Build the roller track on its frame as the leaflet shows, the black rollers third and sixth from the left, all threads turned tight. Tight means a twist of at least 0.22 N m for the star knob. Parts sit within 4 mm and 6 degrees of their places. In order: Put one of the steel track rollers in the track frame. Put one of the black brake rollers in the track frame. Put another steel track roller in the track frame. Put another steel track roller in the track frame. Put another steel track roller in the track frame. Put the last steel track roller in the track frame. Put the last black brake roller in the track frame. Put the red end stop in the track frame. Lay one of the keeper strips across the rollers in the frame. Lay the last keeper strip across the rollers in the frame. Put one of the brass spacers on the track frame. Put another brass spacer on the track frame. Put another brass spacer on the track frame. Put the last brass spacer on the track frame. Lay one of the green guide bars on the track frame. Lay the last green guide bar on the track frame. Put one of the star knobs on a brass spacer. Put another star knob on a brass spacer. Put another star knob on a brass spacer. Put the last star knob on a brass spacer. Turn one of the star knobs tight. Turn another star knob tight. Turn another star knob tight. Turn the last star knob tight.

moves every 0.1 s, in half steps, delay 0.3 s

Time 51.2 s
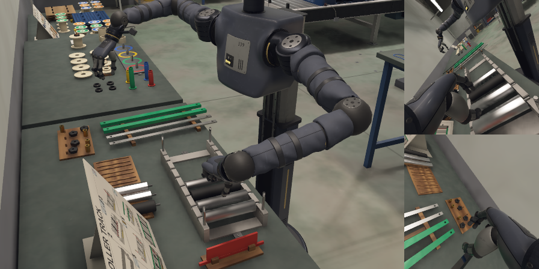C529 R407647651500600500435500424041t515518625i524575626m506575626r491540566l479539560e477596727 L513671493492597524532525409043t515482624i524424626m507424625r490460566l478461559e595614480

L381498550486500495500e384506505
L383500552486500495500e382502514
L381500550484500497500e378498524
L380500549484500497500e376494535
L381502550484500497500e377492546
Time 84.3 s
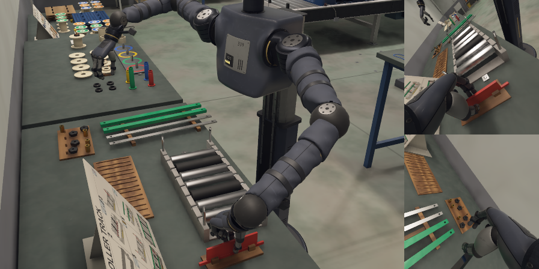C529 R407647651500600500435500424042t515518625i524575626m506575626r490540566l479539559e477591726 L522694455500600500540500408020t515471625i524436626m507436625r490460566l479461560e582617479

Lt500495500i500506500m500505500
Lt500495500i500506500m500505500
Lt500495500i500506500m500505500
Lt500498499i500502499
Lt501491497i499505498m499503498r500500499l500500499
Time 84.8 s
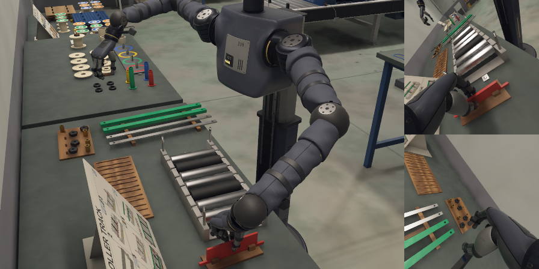C529 R407647651500600500435500424042t515518625i524575626m506575626r490540566l479539559e477591726 L522694455500600500540500408004t515463625i524445626m507444626r490460566l479461560e582617479

Lt501483493i498508496m499506496r500500497l500500497
Lt502477491i497510496m499508495l501500497
L500486500t502479491r500500497
L500460500i497511495m499509495r500500497l501499497
L499424504t503480492
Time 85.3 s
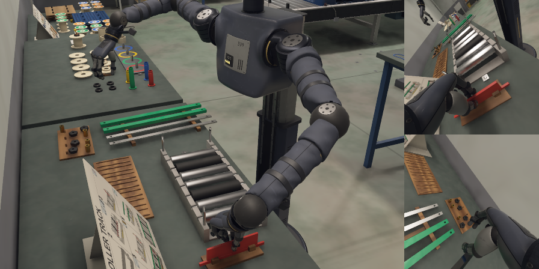C529 R407648651500600500435500424042t515518625i524575626m506575626r490540566l479539559e477591726 L522694455500600500540500408001t515462624i524446626m506446625r490460564l478461558e582617479

L499392510r500500497
L492384530i497511496r500499497l500500498e534454498
L483396562
L475426595r500499497l500500498
L469462617501502498500
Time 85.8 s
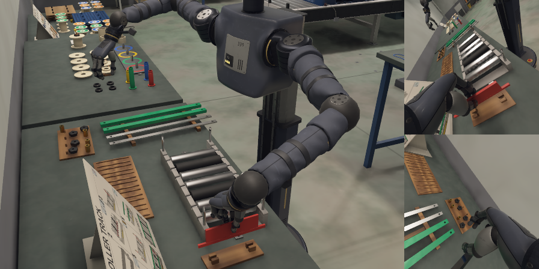C529 R407647651500600500435500424042t515518625i524575626m506575626r490540566l479539559e477591726 L521673458499600500540500408001t515462624i524446626m506446625r490460560l479460554e589608478

L465486628
L465498631502502501500r500499499l500499499e498494499
L463500633502502501500
R500498500 L463500633502502501500
L463500633503502500500r499499499l500499499
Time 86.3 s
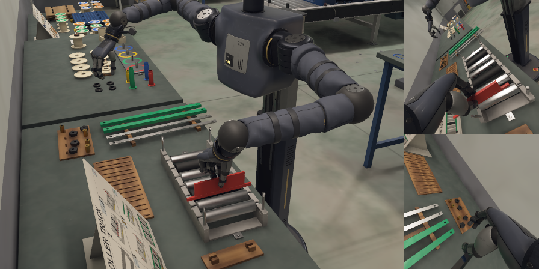C529 R407648651500600500435500424042t515518625i524575626m506575626r490540566l479539559e477590726 L513662485500600500539499408001t515462624i523446626m506446625r490459557l479460552e595605479

L463500633503502500500
L463500633502502501500e434502493
L463500633
L463500633502502501500
L465500634
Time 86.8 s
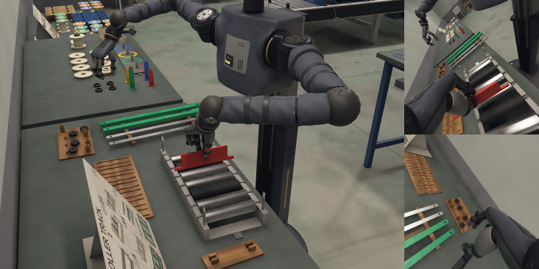C529 R407647651500600500435500424042t515518625i524575626m506575626r490540566l479539559e477591726 L504662521501600500537500407001t515462624i523446626m506446625r490457556l478458551e586606478

L465502631500502500500e382500516
L463502630
L467516617502502501500
L475544590
L485564553502502501500
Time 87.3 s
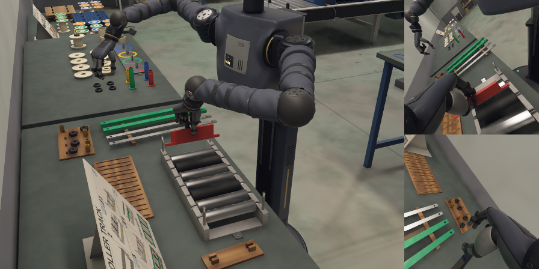C529 R407647651500600500435500424042t515518625i524575626m506575626r490540566l479539559e477591726 L494662557501600500535499406001t515462624i523446626m506446625r489457556l478458551e560607478

L494564522
L499548504
L500522500
L498506499
hold
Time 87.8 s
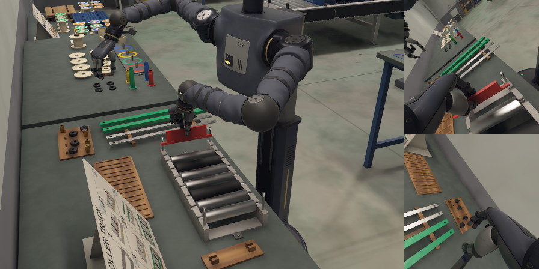C529 R407647651500600500435500424042t515518625i524575626m506575626r490540566l479539559e477591726 L489675574501600500534500406001t515462624i523446626m506446625r489457556l478458551e540614486

L500500500
L504506501503500500500t502480493i498512495m500509496
L510518504507498501500e513512498
L513530503508498499500e514518499
L509534502506500500500
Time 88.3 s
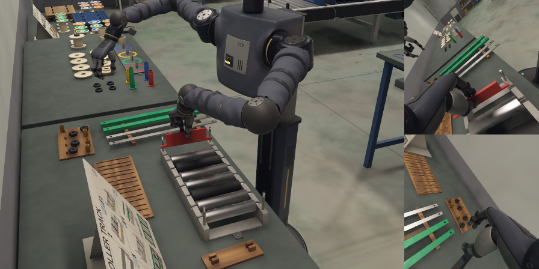C529 R407647651500600500435500424042t515518625i524575626m506575626r490540566l479539559e477591726 L489676574500600501534501406001t515462624i523446626m506446625r489457556l478458551e540616486

L502532501
L500530500
L500522500
hold
hold
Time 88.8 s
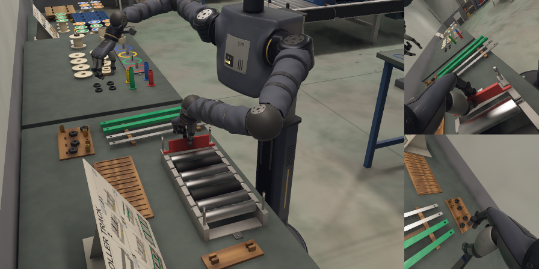C529 R407647651500600500435500424042t515518625i524575626m506575626r490540566l479539559e477591726 L491684575500600506534505406000t515462625i525447626m507445625r489457556l478458551e543620486

L500516497
hold
Lt501489496i498505498m499505498
Lt501500500i500501500m500501500
Lt500501500i500498500m500499500
Lt500502500i500497500m500497500
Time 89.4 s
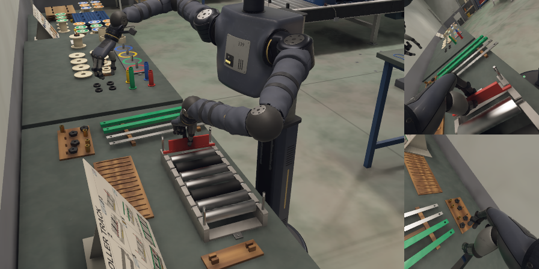C529 R407647651500600500435500424042t515518625i524575626m506575626r490540566l479539559e477591726 L491685575500600506534505406000t514462625i524447625m507446625r489457556l478458551e543621487

Lt500503500i500496500m500496500
Lt500507500i500491500m500492500r500501502l500501501
Li500491500m500493500r501503503l501503503
L500500500t501504500r500502506l500501504
Li499498500r500501504l501501503
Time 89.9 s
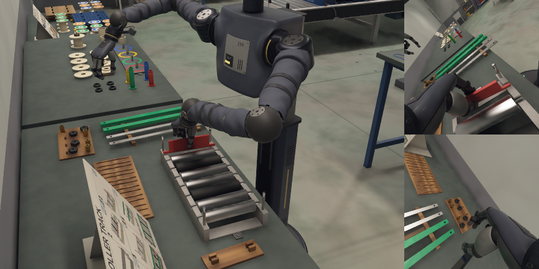C529 R407647651500600500435500424042t515518625i524575626m506575626r490540566l479539559e477591726 L491686575500600505534505406006t514465625i524444626m507443625r489457556l478458551e543622487

Lr500500503l501500506
Lr500500502
Lr500500502
Lm499500500r500500502
Lr500500502
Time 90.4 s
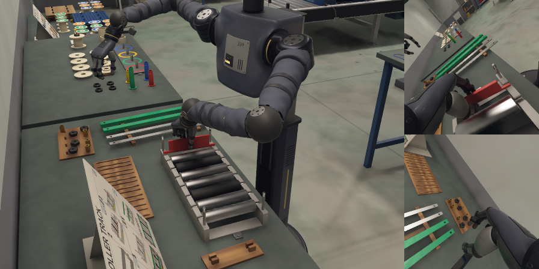C529 R407647651500600500435500424042t515518625i524575626m506575626r490540566l479539559e477591726 L491687575500600505534505406020t515471625i524436626m507436625r490460562l479460556e543622487

Lr500500502
Lr500500502
hold
L500494500497504500500t500502500i500498500m500498500
L502482501492514501500
L502478501492514501500
hold
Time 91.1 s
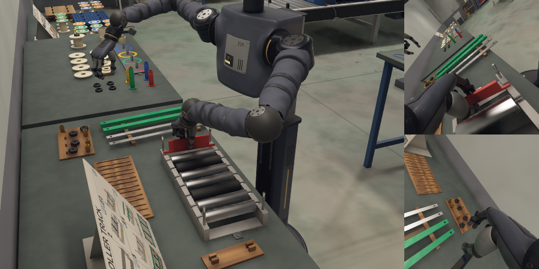C529 R407647651500600500435500424042t515518625i524575626m506575626r490540566l479539559e477591726 L491686575500600505534505406020t515471625i523436626m506436625r490460566l479460559e543622487

L500498500499502502500
hold
hold
Lt500493500i500506500m500505500
hold
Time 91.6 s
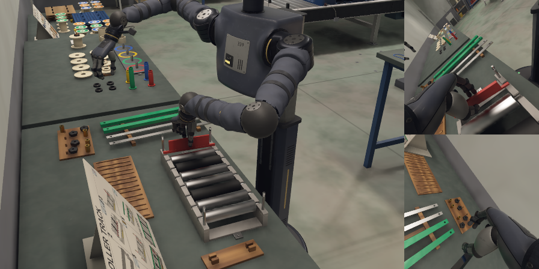C529 R407647651500600500435500424042t515518625i524575626m506575626r490540566l479539559e477591726 L491683575500600500527500404024t515473625i523434626m506434625r490460566l479460559e540619487

Lt500493500i500506500m500505500
Lt500494500i500506500m500505500
Lt500494500i500506500m500505500
Lt500494500i500506500m500505500
Lt500494499i500507499m500506499
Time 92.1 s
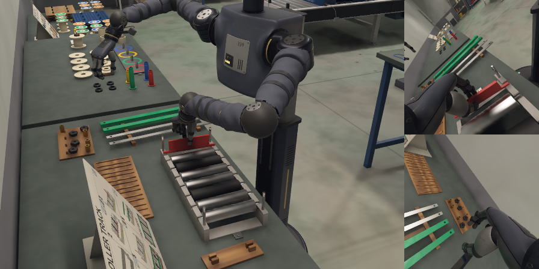C529 R407647651500600500435500424042t515518625i524575626m506575626r490540566l479539559e477591726 L491683575500600500527501404011t515466625i524440626m506439625r490460566l479460559e540619487

Lt500499499i500501499m500506500
Lt500492498i499504499m500502499
Lt501483494i498507497m500504497r500500498l500500498
Lt502476491i498510496m500506495r500500497
Lt503476490i497512495m499509495l500500497
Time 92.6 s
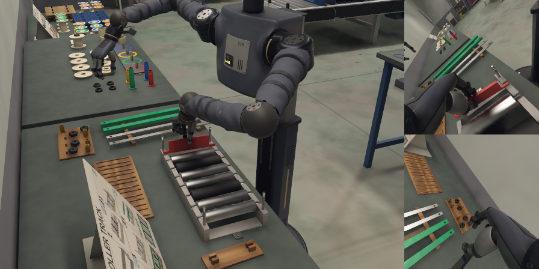C529 R407647651500600500435500424042t515518625i524575626m506575626r490540566l479539559e477591726 L491683575500600500527501404003t515464625i524445626m506446626r490460566l479460559e540619487

L498492499500498500500t503478491m499510495r500500497
L496478499500494500500r500500497l501499498
L493470496500490500500l501499498
L493470496498490499500r500500497l501499498
L494476498498494499500
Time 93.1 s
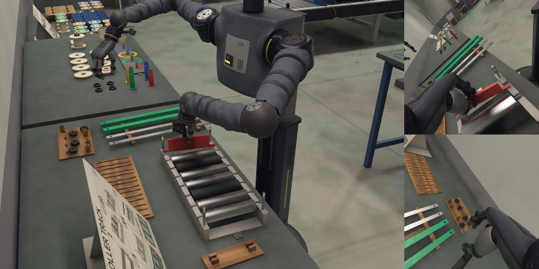C529 R407647651500600500435500424042t515518625i524575626m506575626r490540566l479539559e477591726 L491682575500600500528501404001t514460625i524445626m506444625r490460562l479460556e540619487

L497488500500498500500r500499497l500500498
hold
Lr500499498l500500498
hold
L504504498502494501500
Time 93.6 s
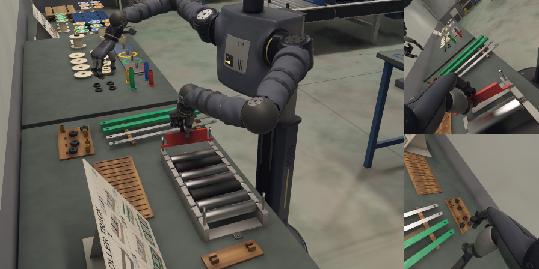C529 R407647651500600500435500424042t515518625i524575626m506575626r490540566l479539559e477591726 L489677574500600500534500406001t514460625i524445626m506444625r490460559l479459553e540616486

L511512499506486502500r499499499l500499499
L516522500509486502500
L510528501e513514498
L503532500t504478492m499511495r500498499
L498530499
L499522502
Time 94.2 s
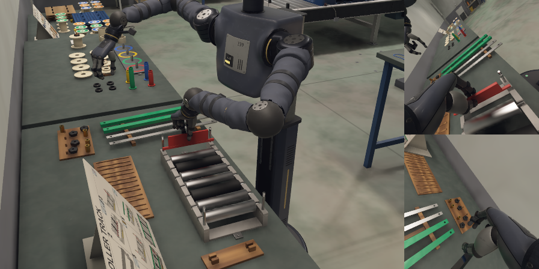C529 R407647651500600500435500424042t515518625i524575626m506575626r490540566l479539559e477591726 L491679574499600504540504409001t514460625i524445626m506444625r490458557l478458551e544619485

L502510501
hold
hold
hold
Lt502489496i499506498m500505498
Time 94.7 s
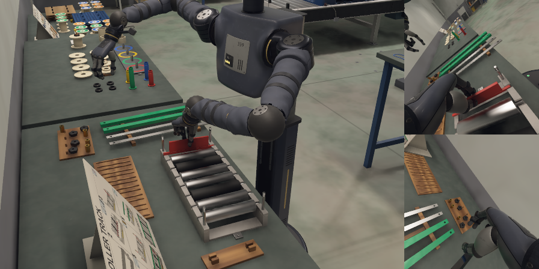C529 R407647651500600500435500424042t515518625i524575626m506575626r490540566l479539559e477591726 L491685574498600504541505409000t514460625i524445626m506444625r490457556l478458551e544621486

Lt499500500i500501500m500501500
Lt500502500i500498500m500499500
Lt500502500i500497500m500497500
Lt501503500i500496500m500496500
Lt501508500i500493500m500492500r500501502l500501501
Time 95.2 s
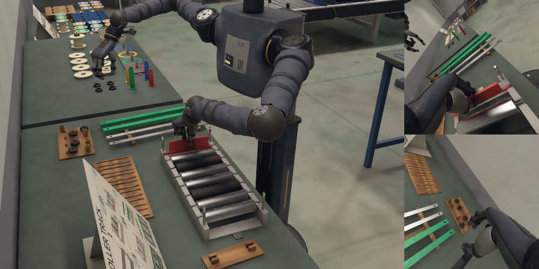C529 R407647651500600500435500424042t515518625i524575626m506575626r490540566l479539559e477591726 L491685574498600504541505409002t514462625i524445626m506444626r490457556l478458551e544621486

L500500500t501508500i500493500m500493500r500504504l501503503
Lt500506499i500495499m500496499r500501505l500501504
Lt500502499r500501503l500501503
Lm500501500r500499504l500500502
Ll500500503
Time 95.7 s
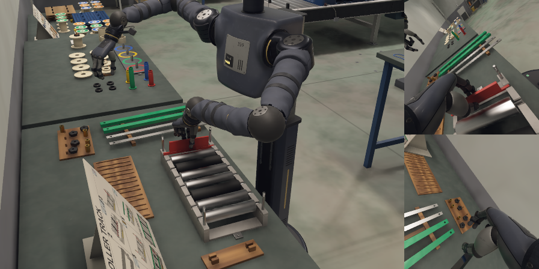C529 R407647651500600500435500424042t515518625i524575626m506575626r490540566l479539559e477591726 L491686574498600504541504409017t515469625i524438626m506436625r490458558l478460552e544621486

Lr500499503
Lr500500502l500500503
hold
Lr500501501l501500501
L501498498502502504500t500502500i500498500m500498500r500501501l501500501
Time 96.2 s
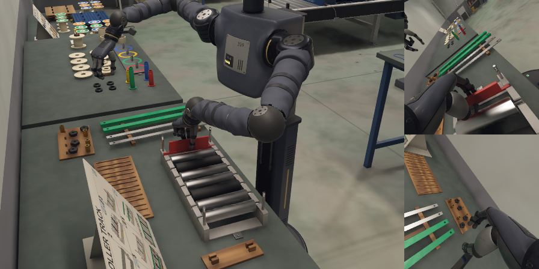C529 R407647651500600500435500424042t515518625i524575626m506575626r490540566l479539559e477591726 L491686574498600504541504409020t515471624i524436625m506436625r490458564l478460558e544621486

L504494495504506514500
L505492494505508515500r500501501
hold
hold
hold
hold
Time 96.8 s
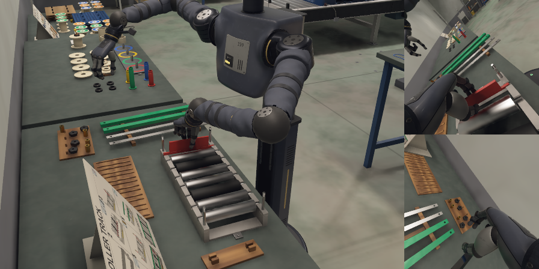C529 R407647651500600500435500424042t515518625i524575626m506575626r490540566l479539559e477591726 L492685574491599507537509408023t515472624i524434625m506434625r490460565l479460559e548622484

hold
Lt500495500i500504500m500505500
hold
Lt500495500i500504500m500505500
Lt500496500i500504500m500505500
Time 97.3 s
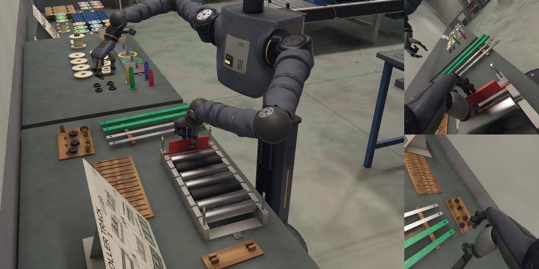C529 R407647651500600500435500424042t515518625i524575626m506575626r490540566l479539559e477591726 L492685574491599507537510407023t515472624i524434625m506434625r490460566l479460560e548621484

Lt500496500i500504500m500505500
Lt500496500i500504500m500505500
Lt500496500i500504500m500505500
Lt500496500i500504500m500505500
Lt500501500i500505500m500501500
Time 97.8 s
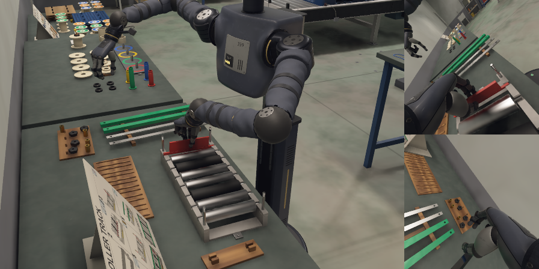C529 R407647651500600500435500424042t515518625i524575626m506575626r490540566l479539559e477591726 L492685574491599507537510407008t515465624i524440625m506443625r490460566l479460560e548621484

Lt500501500i500505500m500500499
Li500505500
Lt501490497i499502499m500505498r500500499
Lt502482494i498504497m499509497r500500497l500500497
Lt502477492i497507496m499511496
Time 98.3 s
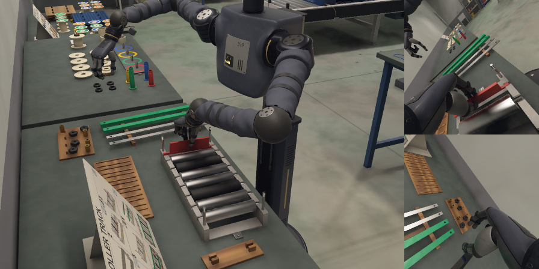C529 R407647651500600500435500424042t515518625i524575626m506575626r490540566l479539559e477591726 L492684574491599507537510407004t515465625i524446626m506445626r490460566l479460560e548621484

L497492500497502497500t502479492i498509496m499510495r500500497l501500497
L493476502494502492500m499511494r500500497l501499498
L488464505491504489500l501499498
L488462505491504489500r500500497l500500498
L490470505494502492500r500500497l500500498
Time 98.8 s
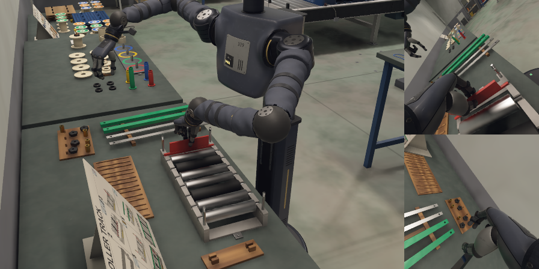C529 R407647651500600500435500424042t515518625i524575626m506575626r490540566l479539559e477591726 L491682573494600505536507407001t515462624i524446625m506446626r490460562l479460556e546620485

L496486502497502495500
Lt502481492r500499498l500499498
hold
hold
L510510501506502505500t502481493r499499499l500499498
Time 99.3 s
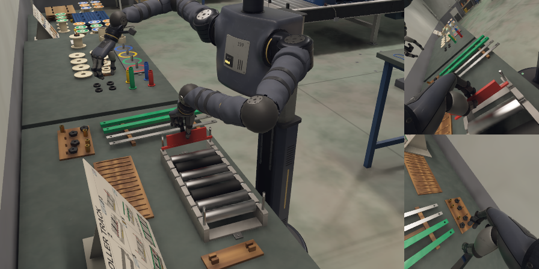C529 R407647651500600500435500424042t515518625i524575626m506575626r490540566l479539559e477591726 L489677574500600500534500406001t515462624i524446625m506446626r490460559l479460553e540615486

L517522502511506509500
L513528501
L506532500r500499499
L502532501
L499526502
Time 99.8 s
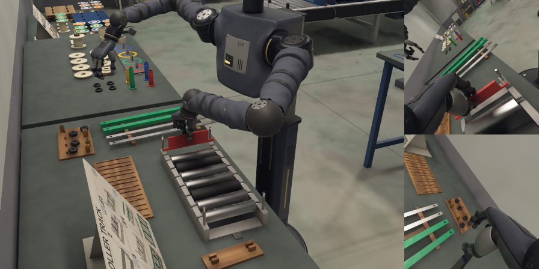C529 R407647651500600500435500424042t515518625i524575626m506575626r490540566l479539559e477591726 L491680574496600504531505405001t515462624i524446625m506446625r490459557l478458551e543617485

L500514500
hold
L501500498
L500500500
hold
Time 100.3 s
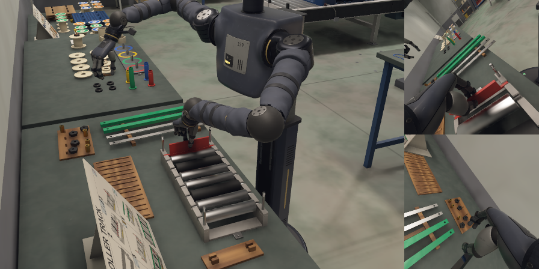C529 R407647651500600500435500424042t515518625i524575626m506575626r490540566l479539559e477591726 L491686575496600504531505405001t515462624i524446625m506446625r490458556l478458551e544622486

hold
Lt501490497i499505498m500506497
Lt500499500i500500501m500501500
Lt500501500i500498500m500498500
Lt500502500i500497500m500497500
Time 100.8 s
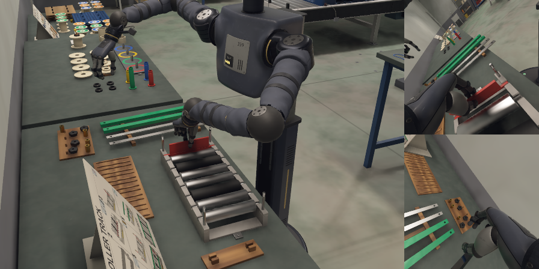C529 R407647651500600500435500424042t515518625i524575626m506575626r490540566l479539559e477591726 L491686575496600504531505405001t515462624i524446625m506446625r490458556l478458551e544622486

Lt500503499i500496499m500496499
Lt500508500i500492500m500491500r500501502l500501501
Lt500506500r500503503l501502505
Lr500501506l500502504
Ll501502504
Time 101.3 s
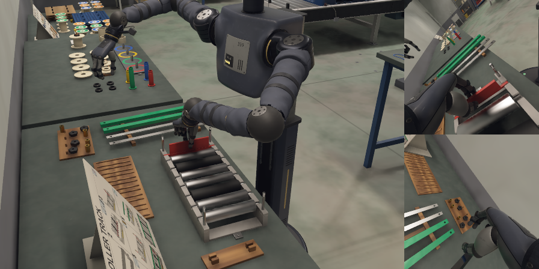C529 R407647651500600500435500424042t515518625i524575626m506575626r490540566l479539559e477591726 L491686574496600504531505405011t515467624i524441625m506441625r490458556l478458551e544622486

Lr500500503l500501504
Lr500500502l501500504
Lr500500502
Lr500500502l500500502
Lr500500502
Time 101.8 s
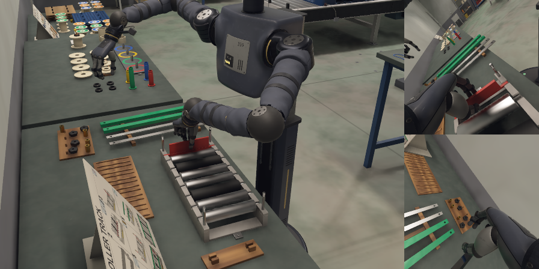C529 R407647651500600500435500424042t515518625i524575626m506575626r490540566l479539559e477591726 L491686574496600504531505405020t515471624i524436625m506435626r490460563l478461557e544622486

Lr500500502
L500490500
L500474500
L500454500e497466492
L500434500
L500432500
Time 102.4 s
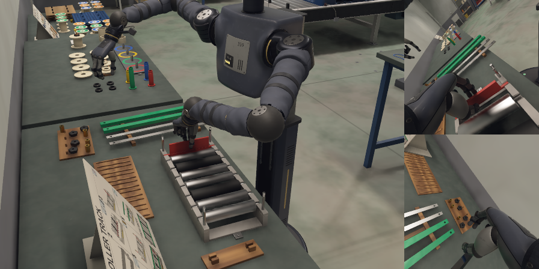C529 R407647651500600500435500424042t515518625i524575626m506575626r490540566l479539559e477591726 L491684574496600504531505405020t515471624i524436625m506435626r490460566l478461560e544621486

L500446500
L500468500
L501486498
hold
L500500500
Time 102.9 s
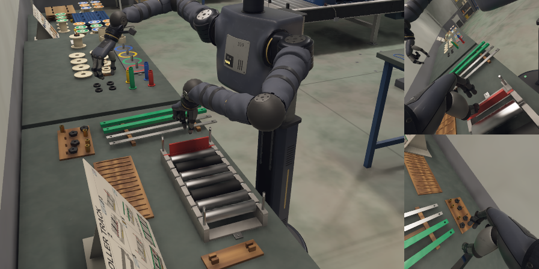C529 R407647651500600500435500424042t515518625i524575626m506575626r490540566l479539559e477591726 L491669575496600504531505405020t515471624i524436625m506435626r490460566l478461560e543612484

hold
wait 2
B501500495
B501500486
B501500473
R500500503 B501500463
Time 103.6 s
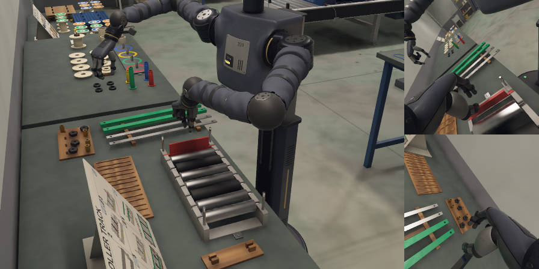C529 R407647651500600500435500424042t515518625i524575626m506575626r490540566l479539559e477591726 L491669574496600504531505405020t515471624i524436625m506435626r490460566l478461560e543612484

R500500506 B501500454
L500500503 B502500446
R502500501 B502500439
B502500433
R502500501500502500500 B503500427
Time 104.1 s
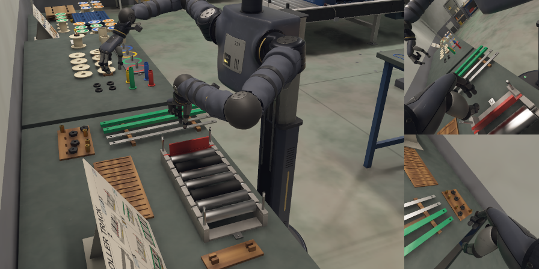C529 R412647670500600500426500433042t515518625i524575626m506575626r490540566l479539559e489591734 L486669583497600505519505402020t515471624i524436625m506435626r490460566l478461560e529612486

L500500503500502500500 B503500423
B503500420
B503500419
B503500420
L501498498 B503500421
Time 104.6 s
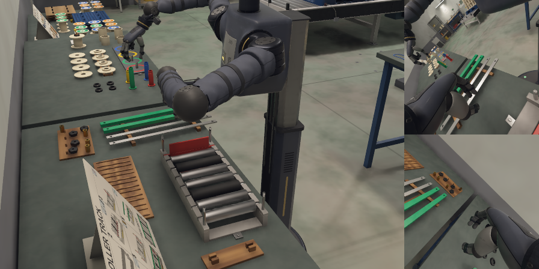C529 R431647706500600500411500455042t515518625i524575626m506575626r490540566l479539559e521591747 L479669603498600506492506401020t515471624i524436625m506435626r490460566l478461560e496612498

B503500424
B503500429
B503500435
B503500442
B502501450
